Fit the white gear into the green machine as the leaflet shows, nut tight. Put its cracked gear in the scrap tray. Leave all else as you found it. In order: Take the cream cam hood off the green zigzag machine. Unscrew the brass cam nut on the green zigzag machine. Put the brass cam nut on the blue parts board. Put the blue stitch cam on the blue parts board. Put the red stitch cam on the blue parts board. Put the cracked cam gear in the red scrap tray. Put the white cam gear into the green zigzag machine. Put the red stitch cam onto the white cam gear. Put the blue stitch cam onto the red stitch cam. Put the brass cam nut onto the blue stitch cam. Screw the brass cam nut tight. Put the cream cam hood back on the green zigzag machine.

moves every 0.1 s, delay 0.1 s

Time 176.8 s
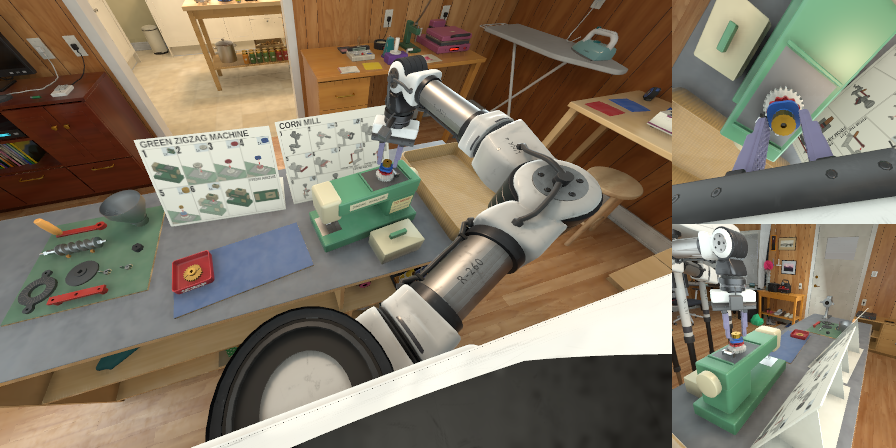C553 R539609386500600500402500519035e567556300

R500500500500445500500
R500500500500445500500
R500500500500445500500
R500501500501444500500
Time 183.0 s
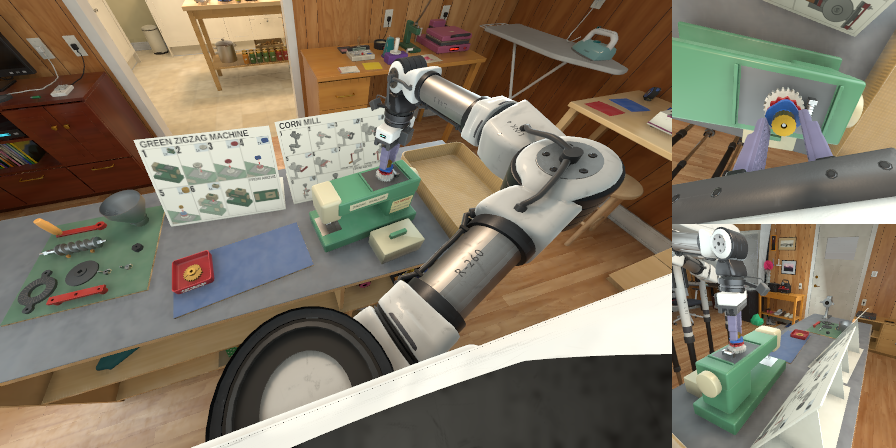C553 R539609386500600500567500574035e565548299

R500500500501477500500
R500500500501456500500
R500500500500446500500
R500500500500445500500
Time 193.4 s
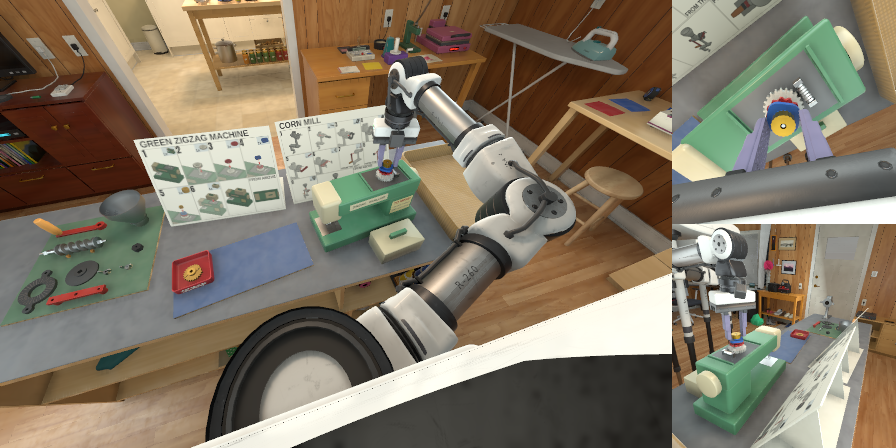C553 R539609386500600500600500497035e568565302

R500500500500500500465
hold
hold
hold
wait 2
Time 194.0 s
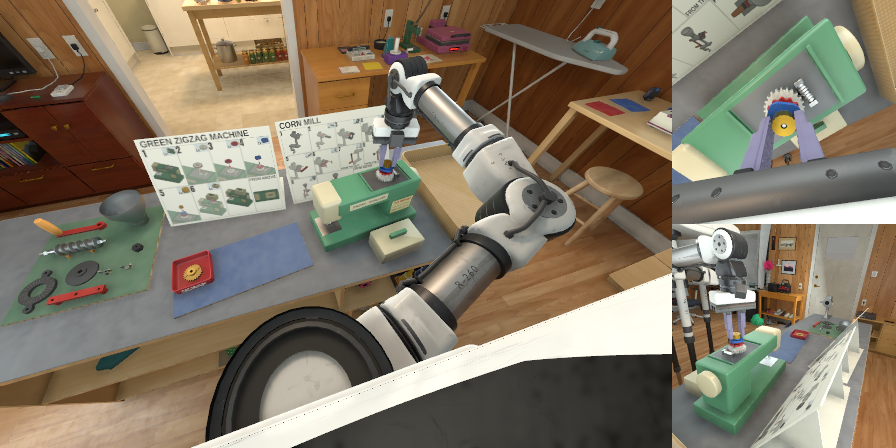C553 R539609386500600500600500497025e568565302

R500500500500512500500
R500500500500533500500
R500500500500548500500e500500500
R500500500500552501500
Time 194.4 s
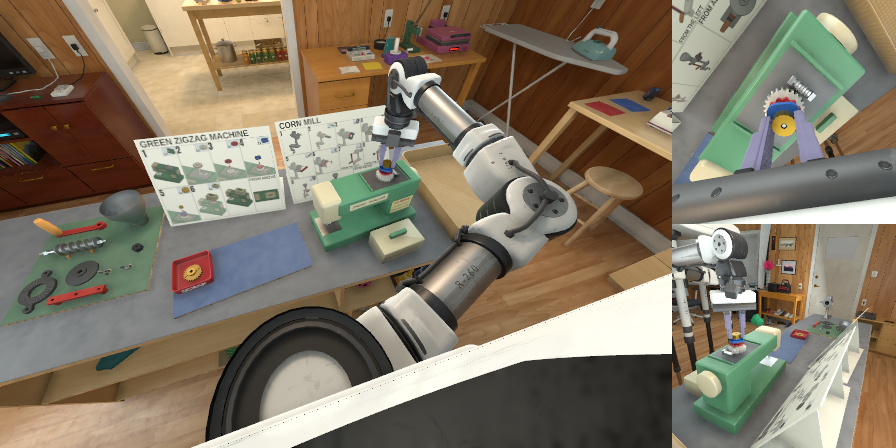C553 R539609386500600500594500466025e568564302

R500500500500552501500
R500500500500552501500
R500500500500552501500
R500500500500553500500
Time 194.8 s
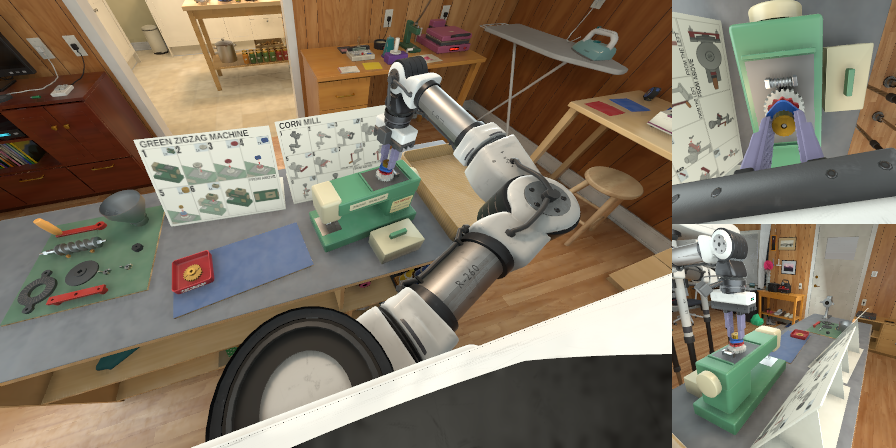C553 R539609386500600500542500409025e568564301

R500500500500553500500
R500500500500552500500
R500500500500552500500
R500500500500552501500
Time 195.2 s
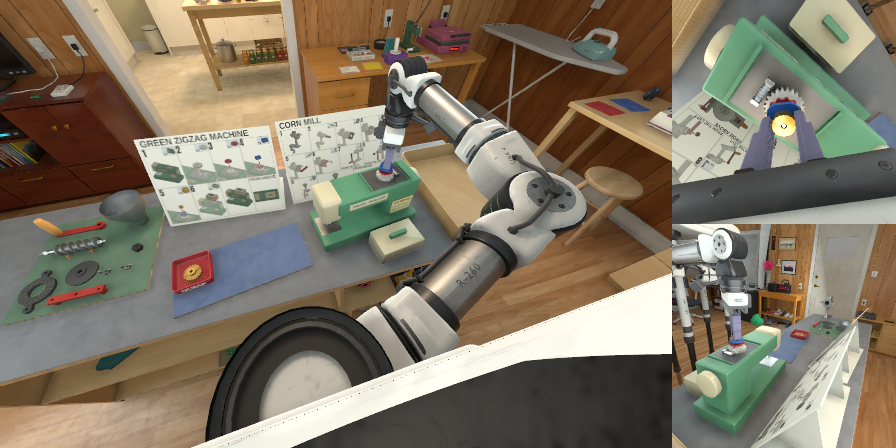C553 R539609386500600500465500406025e568562301

R500500500500552501500
R500500500499553500500e499498501
R500500500499553500500
R500500500500552500500
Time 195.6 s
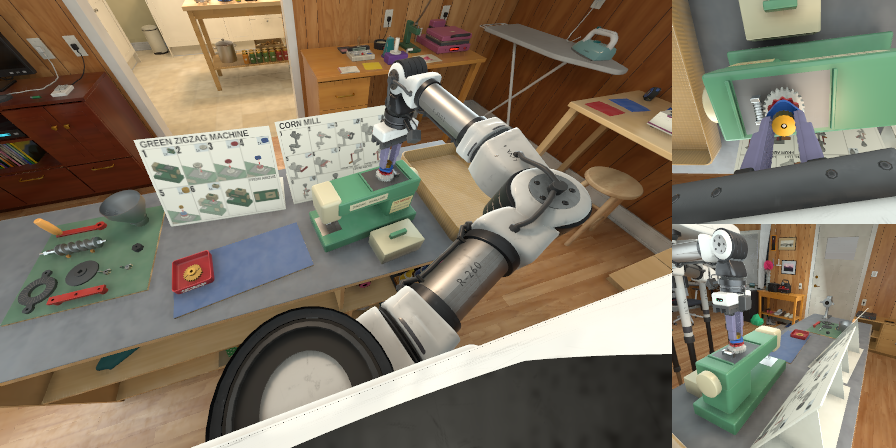C553 R539609386500600500409500459025e568560301

R500500500500552501500
R500500500500553501500
R500500500500553500500
R500500500499552500500
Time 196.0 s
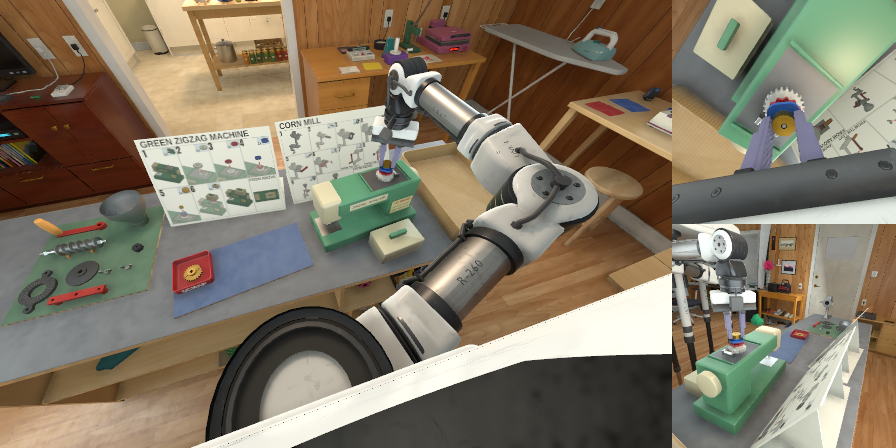C553 R539610386500600500407500536024e567558300

R500500500499552501500
R500500501500553500500
R500500501500542500500
R500500500500521500500
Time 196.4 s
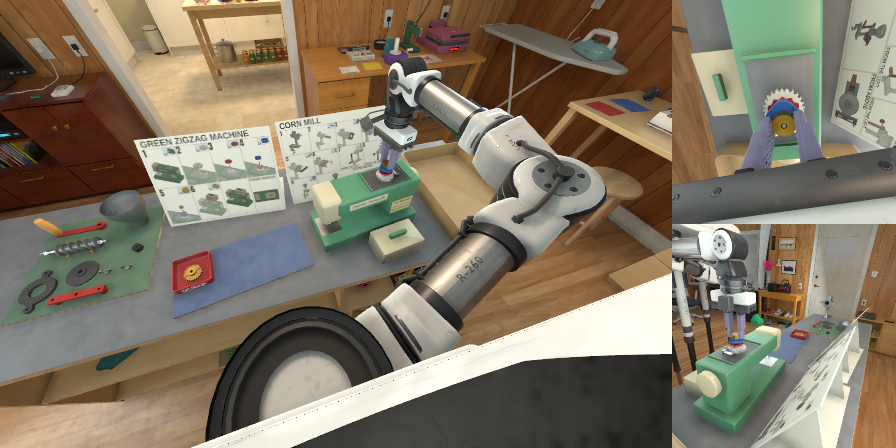C553 R539610386500600500456500590025e566555300

R500500500500507500500
hold
hold
R500500500500511500500
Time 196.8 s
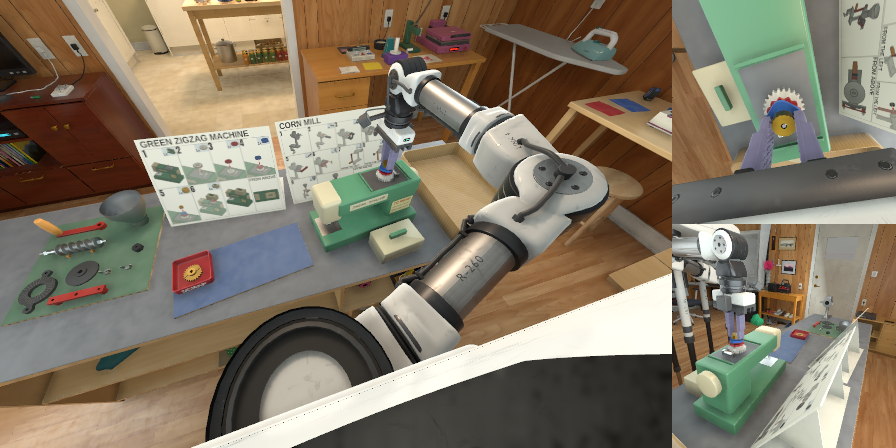C553 R539610386500600500465500594025e566554300

R500500500500519500500
R500500500500514500500
hold
hold
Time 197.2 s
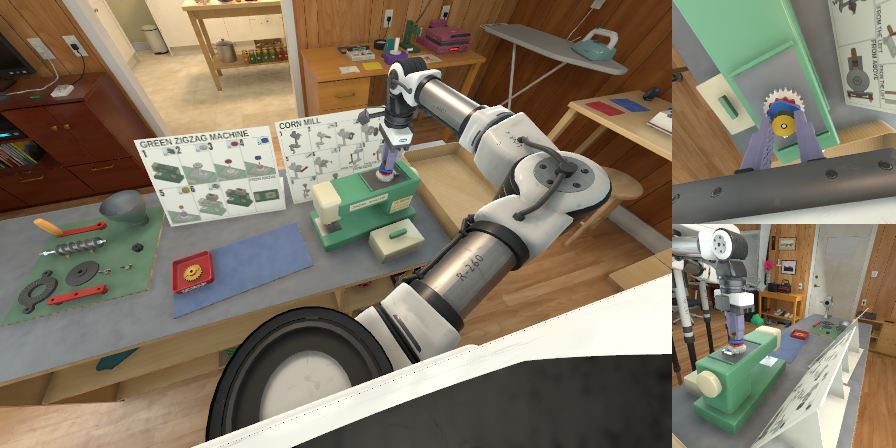C553 R539610386500600500482500598025e566553300

R500500500500501500515
hold
hold
hold
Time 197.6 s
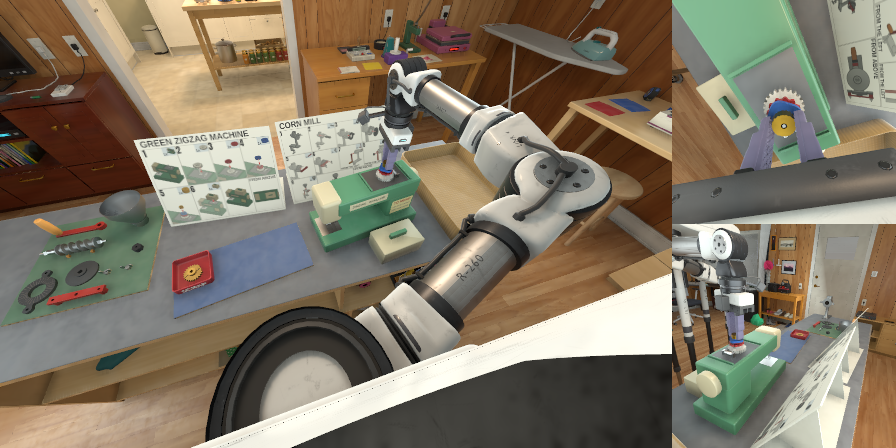C553 R539610386500600500483500599027e566553300

hold
hold
R500499500
R500492500
R500485499
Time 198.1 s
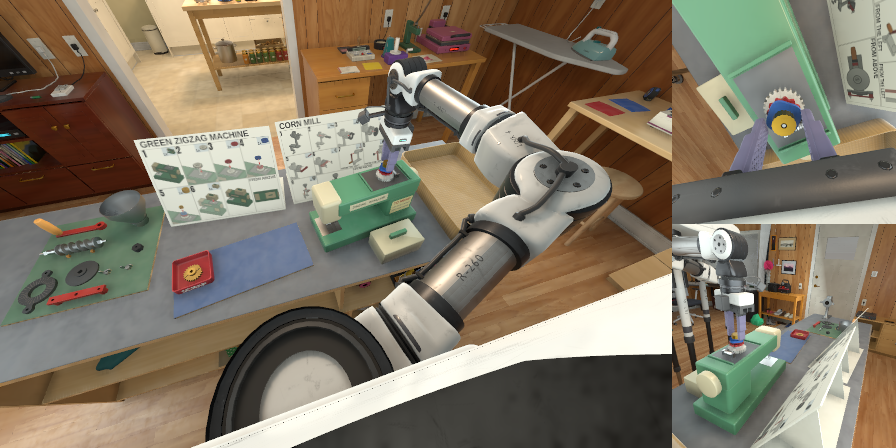C553 R539609386500600500483500599040e566553300

R502482494500499500500
R505485487500497500500
R509495475500496500500
R512507464500496500500e521504467
